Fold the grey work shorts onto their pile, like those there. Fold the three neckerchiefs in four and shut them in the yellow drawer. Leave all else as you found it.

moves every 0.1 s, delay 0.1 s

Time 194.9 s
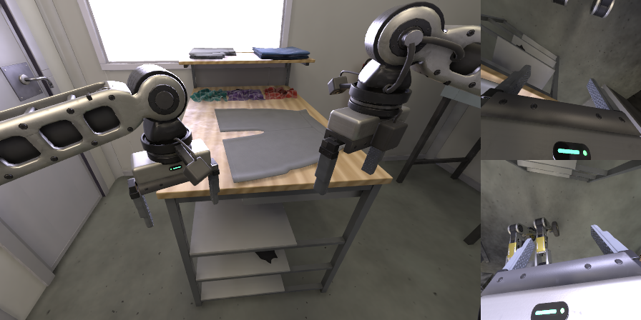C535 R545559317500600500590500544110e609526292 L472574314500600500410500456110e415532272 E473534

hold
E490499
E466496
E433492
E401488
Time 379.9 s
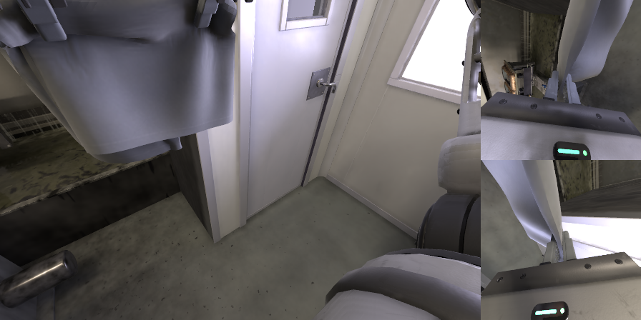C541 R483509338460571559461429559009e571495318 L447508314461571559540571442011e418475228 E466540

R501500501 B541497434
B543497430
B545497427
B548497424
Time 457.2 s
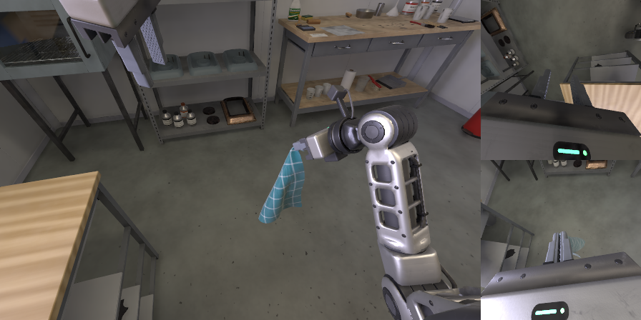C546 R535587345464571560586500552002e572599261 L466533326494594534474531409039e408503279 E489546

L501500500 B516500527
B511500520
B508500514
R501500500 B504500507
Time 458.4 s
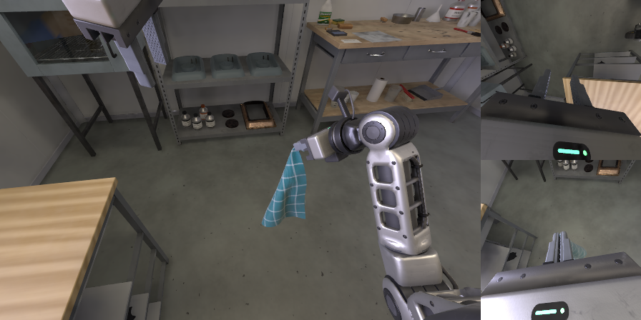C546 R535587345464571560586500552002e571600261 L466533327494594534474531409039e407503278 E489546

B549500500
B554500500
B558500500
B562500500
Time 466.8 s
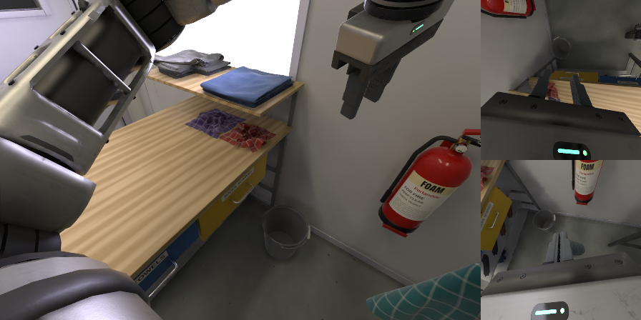C541 R607590283517571568597500476002e574602200 L545535319519594528417531453039e470505328 E534540

hold
hold
hold
hold
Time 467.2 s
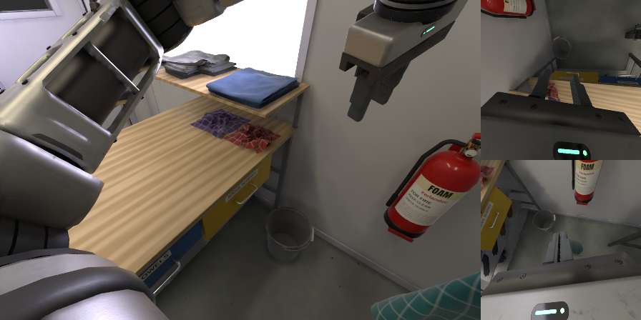C541 R607590281518571568597500475002e574602199 L546535318520594528417531455039e471505328 E534540

hold
hold
hold
hold
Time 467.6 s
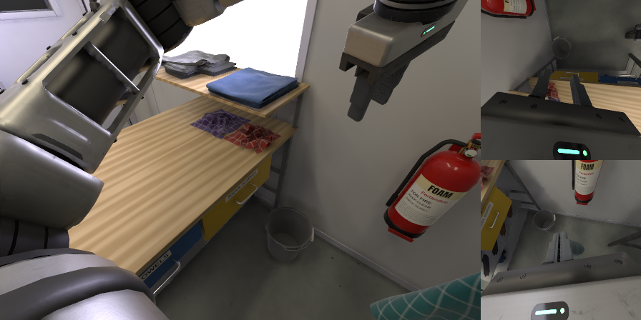C541 R607590281518571568597500475002e574602199 L546535318520594528417531455039e471505328 E534540

hold
hold
hold
hold
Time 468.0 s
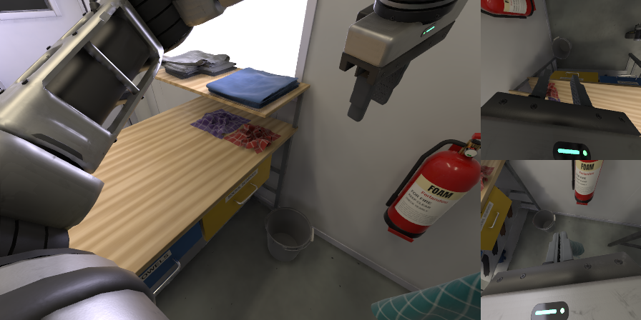C541 R607590281518571568597500475002e574602199 L546535318520594528417531455039e471505328 E534540

hold
hold
hold
hold
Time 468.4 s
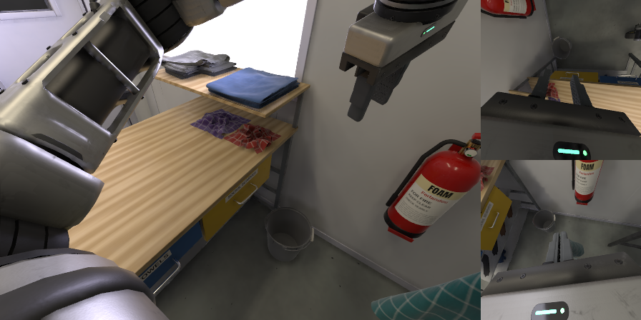C541 R607590281518571568597500475002e574602199 L546535318520594528417531455039e471505328 E534540

hold
hold
hold
hold
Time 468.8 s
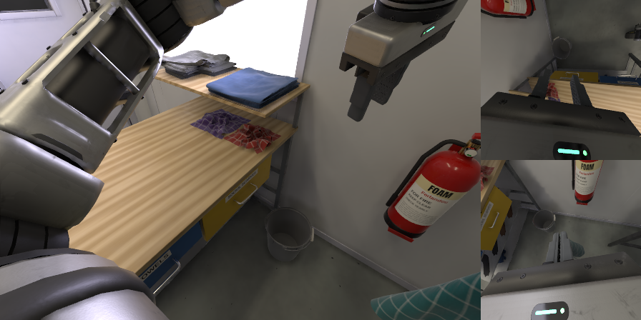C541 R607590281518571568597500475002e574602199 L546535318520594528417531455039e471505328 E534540

hold
hold
hold
hold
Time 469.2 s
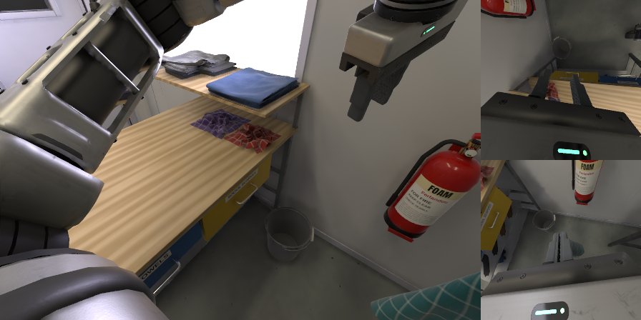C541 R607590281518571568597500475002e574602199 L546535318520594528417531455039e471505328 E534540

hold
hold
hold
hold
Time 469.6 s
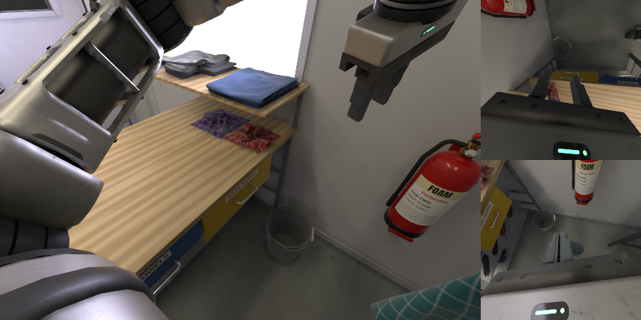C541 R607590281518571568597500475002e574602199 L546535318520594528417531455039e471505328 E534540

hold
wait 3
R500499500 L498504499497499499500
R500497501 L495508499495498499500
R499495503 L492512499491497498500
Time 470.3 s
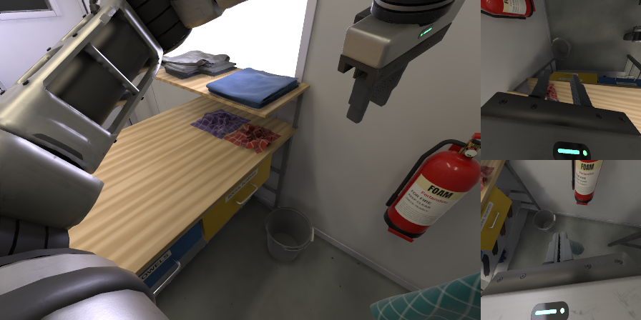C541 R607589281518571568597500475002e574602199 L546536318520594526417531453039e471506328 E534540

R499495503 L491515497488496497500
R499494504501500500500 L489518496485495496500
R499492504 L488519495484495496500
R498492505501499500500 L488517494483495496500
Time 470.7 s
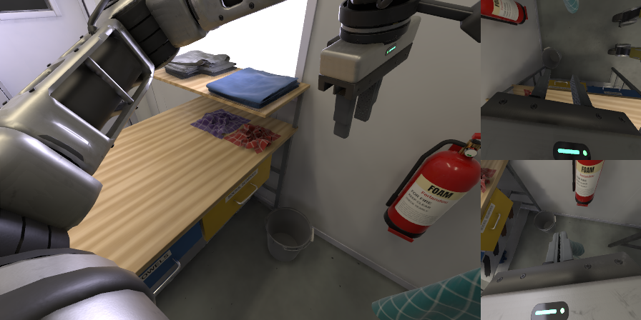C541 R607586283518570569597500475002e575601202 L541544316524597507422523441039e462514333 E534540

R498492504 L490514493483494496500
R499492504 L491512492483493496500
R499492504501500500500 L491511492483492496500
R499493504 L492510492484492496500
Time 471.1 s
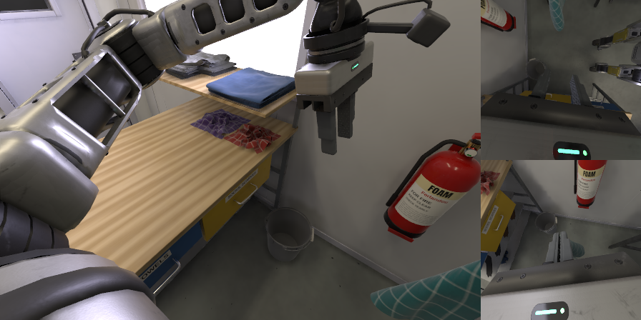C541 R606583285517570569597500475002e577600204 L537549314529595488429513431039e456521335 E534540

R499493504 L493508492484493496500
R499493504501499499500 L494506491484493496500
R499492504 L494503492483492496500
R499492504 L495501492484491497500
